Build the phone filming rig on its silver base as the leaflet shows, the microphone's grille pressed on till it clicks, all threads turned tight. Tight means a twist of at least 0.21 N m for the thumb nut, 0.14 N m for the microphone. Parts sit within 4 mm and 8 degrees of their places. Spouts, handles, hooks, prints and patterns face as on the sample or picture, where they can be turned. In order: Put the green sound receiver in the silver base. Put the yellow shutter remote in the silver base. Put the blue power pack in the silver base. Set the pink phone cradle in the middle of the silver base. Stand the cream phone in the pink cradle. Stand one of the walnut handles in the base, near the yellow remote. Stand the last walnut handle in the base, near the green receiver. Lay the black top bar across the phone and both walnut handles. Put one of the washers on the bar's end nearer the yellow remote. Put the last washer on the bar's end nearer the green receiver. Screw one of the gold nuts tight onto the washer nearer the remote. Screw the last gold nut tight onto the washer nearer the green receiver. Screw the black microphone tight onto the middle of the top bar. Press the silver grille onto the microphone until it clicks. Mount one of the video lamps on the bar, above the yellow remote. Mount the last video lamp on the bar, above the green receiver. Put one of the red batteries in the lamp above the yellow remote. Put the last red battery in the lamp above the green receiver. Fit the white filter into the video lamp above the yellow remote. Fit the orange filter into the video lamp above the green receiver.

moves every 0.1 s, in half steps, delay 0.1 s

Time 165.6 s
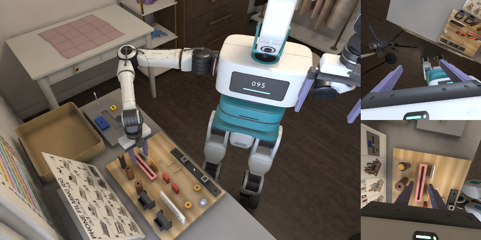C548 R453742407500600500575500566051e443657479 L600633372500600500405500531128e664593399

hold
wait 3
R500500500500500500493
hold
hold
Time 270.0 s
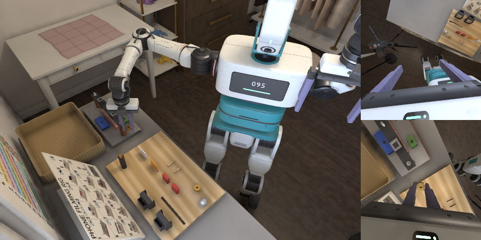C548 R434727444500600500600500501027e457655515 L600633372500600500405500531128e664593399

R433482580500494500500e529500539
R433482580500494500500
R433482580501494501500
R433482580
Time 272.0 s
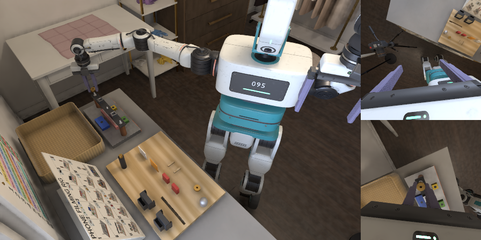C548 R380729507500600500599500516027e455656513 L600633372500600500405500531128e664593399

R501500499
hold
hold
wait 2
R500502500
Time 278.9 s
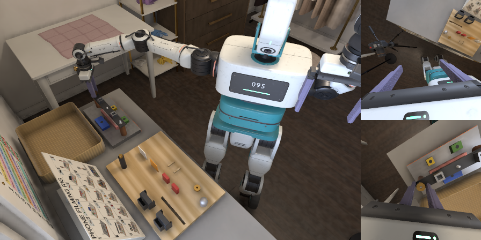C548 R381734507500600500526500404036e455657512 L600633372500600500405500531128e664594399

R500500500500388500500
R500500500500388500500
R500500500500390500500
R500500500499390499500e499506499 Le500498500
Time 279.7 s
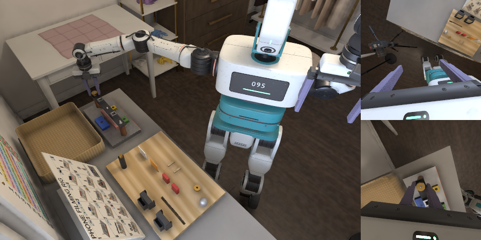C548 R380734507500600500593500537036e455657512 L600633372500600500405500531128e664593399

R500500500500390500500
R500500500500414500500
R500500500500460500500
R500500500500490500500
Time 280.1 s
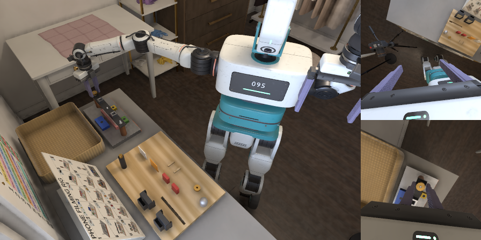C548 R380734507500600500548500588036e455658512 L600633372500600500405500531128e664593399

hold
hold
R500500500500502500486
hold
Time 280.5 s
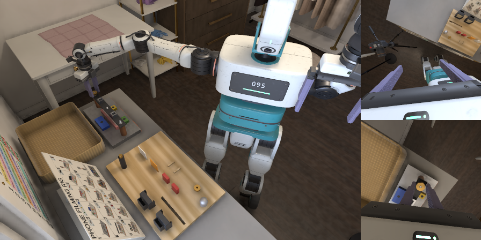C548 R380734507500600500547500588036e455658512 L600633372500600500405500531128e664593399

hold
hold
hold
hold
R501500501501524499493
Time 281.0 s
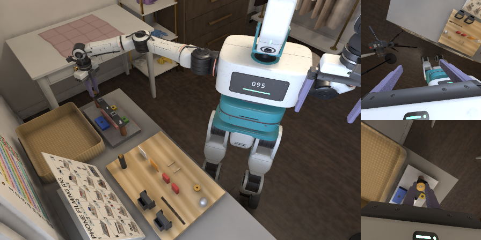C548 R380734507500600499547501588027e455658512 L600633372500600500405500531128e664593399

R501500501501568499504e501504499
R501500501500600500500
R501500501500610500500
R501500501501610499500
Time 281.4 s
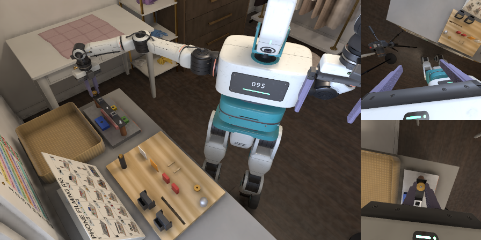C548 R380734507500600499586501550027e455658513 L600633372500600500405500531128e664593399

R501500501501610499500e499502496
R501500501500610500500
R501500501500612500500
R501500501501612499500
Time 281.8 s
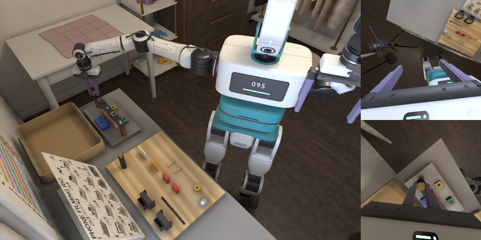C548 R380734507500600500595500470027e455657513 L600633372500600500405500531128e664593399

R501500501500610500500e499502499 Le500498500
R501500501500610500500
R501500501500610500500
R501500501500610500500
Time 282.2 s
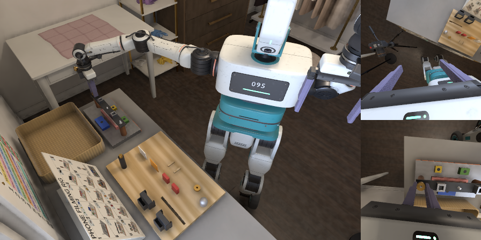C548 R380734507500600500541500409027e455657512 L600633372500600500405500531128e664593399

R501500501500610500500e497500500
R501500501500610500500
R501500501500612500500
R501500501500612500500e499500499 Le500498500
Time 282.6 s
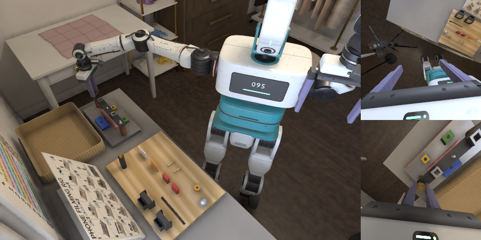C548 R380734507500600500460500408027e455656512 L599633372500600500405500531128e664594399

R503500500500610500500
R503500500500610500500
R501500501500610500500
R501500501500610500500e500500500
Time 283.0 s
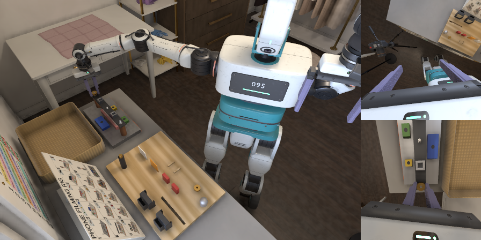C548 R380735507500600500405500468027e455656512 L599633372500600500405500531128e664593399

R501500501500612500500
R500500500500612500500
R500500500500610500500e501500501
R500500500500610500500
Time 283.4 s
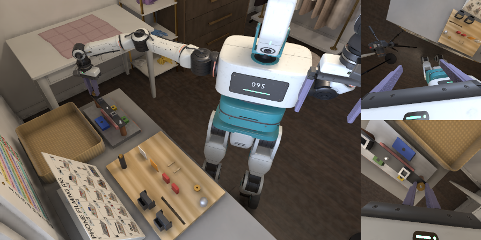C548 R380735507500600500413500550027e454656512 L600633372500600500405500531128e664593399

R500500500500610500500
R500500500500586500500
R500500500500542500500
hold
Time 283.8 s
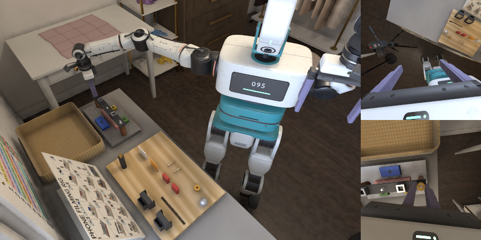C548 R380735507500600500462500592027e454655511 L600633372500600500405500531128e664593399

hold
R500500500500500500510
R500500500500500500509
hold
hold
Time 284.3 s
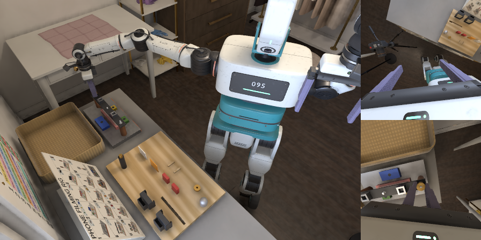C548 R380735507500600500466500594036e454655511 L600633372500600500405500531128e664593399

R500500500500492500500
R500500500500452500500
R500500500500412500500e503508506
R500500500500394500500
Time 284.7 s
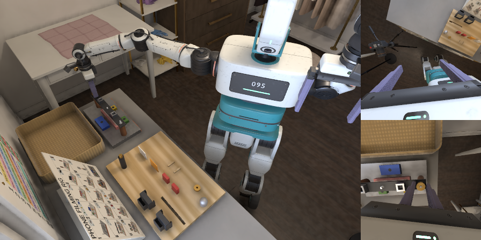C548 R380735507500600500436500577036e454656512 L600633372500600500405500531128e664593399

R500500500500390500500
R500500500500390500500
R500500500500390500500
R500500500500390500500e501504504
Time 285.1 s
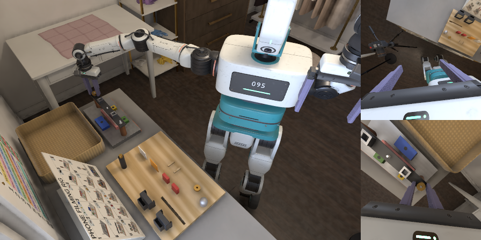C548 R380735507500600500400500505036e454656512 L600633372500600500405500531128e664593399

R500500500500390500500
R500500500500390500500
R500500500500390500500e500504503
R500500500500388500500
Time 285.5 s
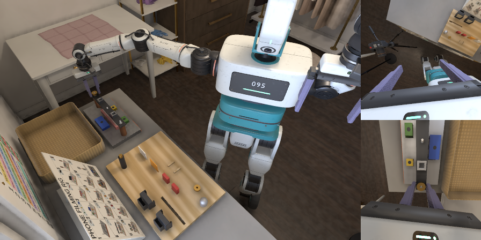C548 R380735507500600500430500429036e455656512 L600633372500600500405500531128e664593399

R500500500500390500500
R500500500500390500500
R500500500499390499500e501508501 Le500498500
R500500500499390499500
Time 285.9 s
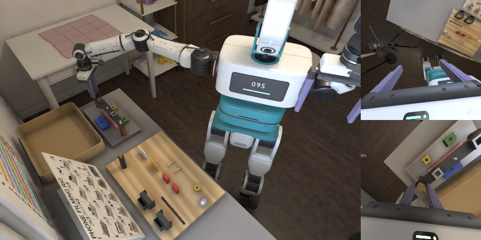C548 R381735507500600500496500400036e455656512 L600633372500600500405500531128e664593399

R499500499500390500500
R500500500500390500500
R500500500500390500500
R500500500500390500500e503506503 Le500498500
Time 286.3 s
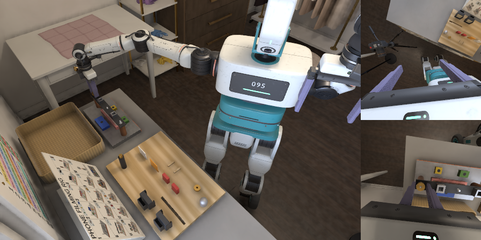C548 R380735507500600500578500438036e455657512 L600633372500600500405500531128e664593399

R500500500500390500500
R500502500500390500500
R500500500500390500500
R500500500500390500500e500506500
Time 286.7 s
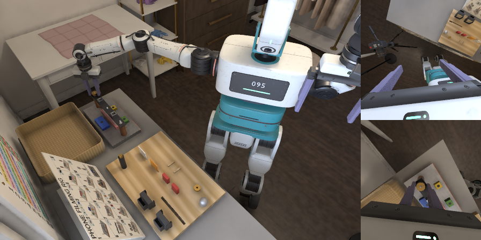C548 R380735507500600500599500516036e455657513 L600633372500600500405500531128e664593399

R500500500500388500500
R500500500500388500500
R500500500500398500500
R500500500500438500500
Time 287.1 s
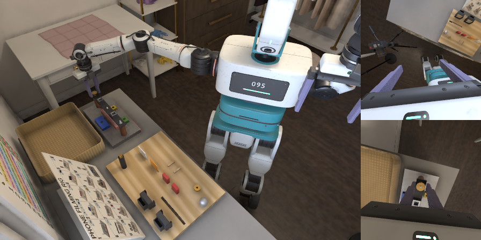C548 R380735507499600500556501583036e455658513 L600633372500600500405500531128e664593399

R500500500501478499500
hold
R500500500500500500500
hold
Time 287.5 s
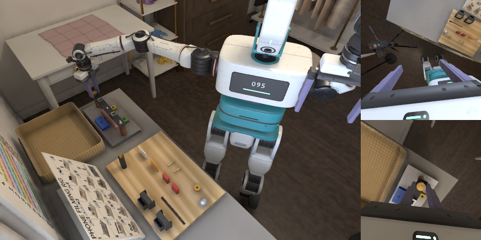C548 R380735507500600500547500588036e455658512 L600633372500600500405500531128e664593399

R501500501500500500486
R500500500
hold
hold
hold
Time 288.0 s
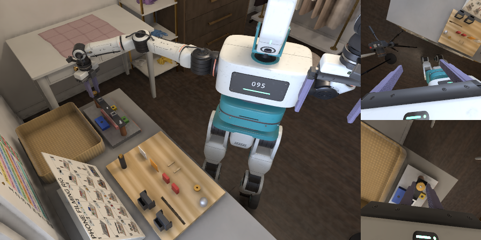C548 R380735507500600500547500588028e455658512 L600633372500600500405500531128e664593399

hold
R500500500500508500500
R500500500500546500493e503506500
R501500501500588500504
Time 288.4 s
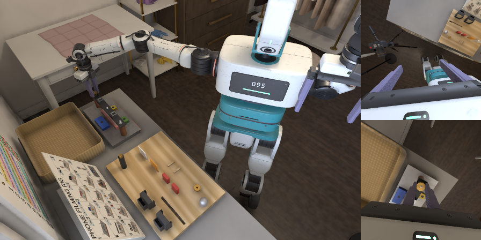C548 R380735507500600500553500585027e455658512 L600633372500600500405500531128e664593399

R501500501500608500500
R501500501500610500500
R501500501500610500500e500502500
R501500501500610500500
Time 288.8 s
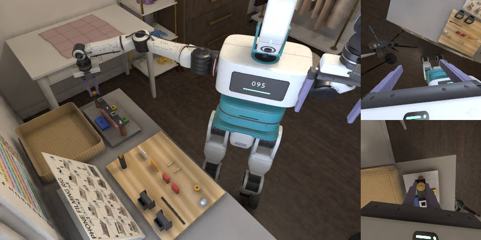C548 R380735507500600500598500521027e455658512 L600633372500600500405500531128e664593399

R501500501500610500500
R501500501500610500500
R501500501500612500500e500502500
R501500501500612500500
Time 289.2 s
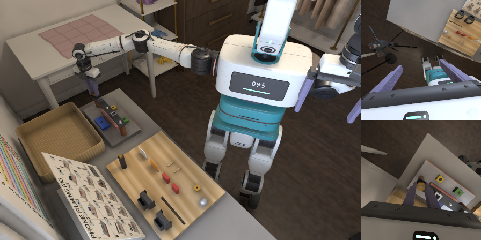C548 R380735507500600500581500442027e455657512 L600633372500600500405500531128e664593399

R501500501500610500500
R501500501500610500500
R503500500500610500500e503502500
R503500500500610500500
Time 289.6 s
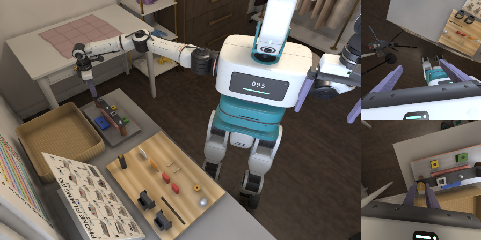C548 R380735507500600500511500401027e455657512 L600633372500600500405500531128e664593399

R503500500500610500500
R503500500500610500500
R503500500500612500500e499500501
R503500500500612500500
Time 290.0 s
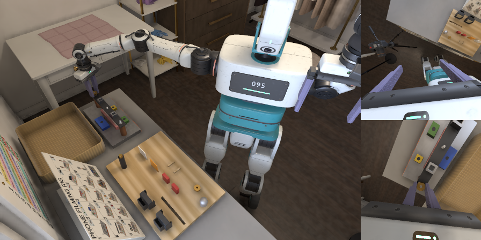C548 R380735507500600500434500425027e455656512 L599633372500600500405500531128e664593399

R503500500500610500500
R503500500500610500500e500500500 Le500498500
R501500499500610500500
R501500499500610500500
